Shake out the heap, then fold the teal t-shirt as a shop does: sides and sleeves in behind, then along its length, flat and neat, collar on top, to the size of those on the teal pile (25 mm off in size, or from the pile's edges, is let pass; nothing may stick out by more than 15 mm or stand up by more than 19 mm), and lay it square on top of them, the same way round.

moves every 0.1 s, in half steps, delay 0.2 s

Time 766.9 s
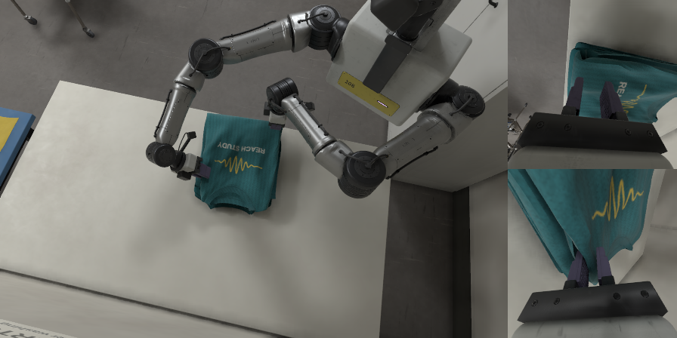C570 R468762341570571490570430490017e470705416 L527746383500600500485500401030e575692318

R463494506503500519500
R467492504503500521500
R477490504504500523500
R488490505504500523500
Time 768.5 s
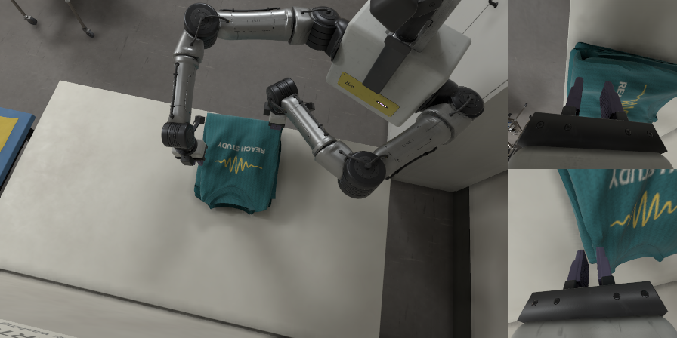C570 R462751350517599497598483486017e467685429 L527746383500600500485500401030e575692318

R516484528503500519500e501476526
R512488524503500513500e501480520
R510492515502500509500
hold
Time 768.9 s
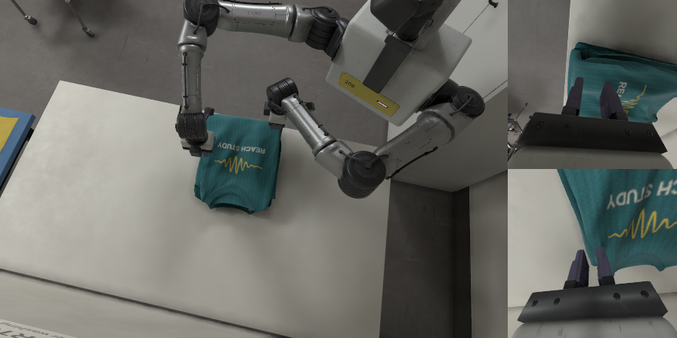C570 R465748356504600499599496486017e467680435 L527746383500600500485500401030e575692318

R501498502
hold
hold
R499500490
R497502479500500500503
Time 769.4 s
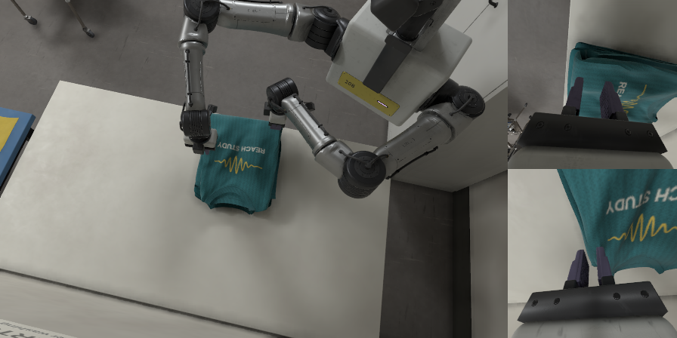C570 R466747358500600500599500485017e468679437 L527746383500600500485500401030e575692318

R497504463
R495504451
R494506447
R494510453500500500503
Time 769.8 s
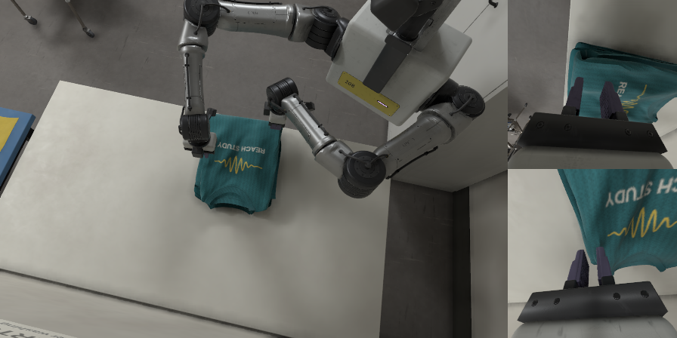C570 R466747355500600500599500485017e468679433 L527746383500600500485500401030e575692318

R495512457500500500495
R496516461e509504458
R496516464
R495516470498500501505
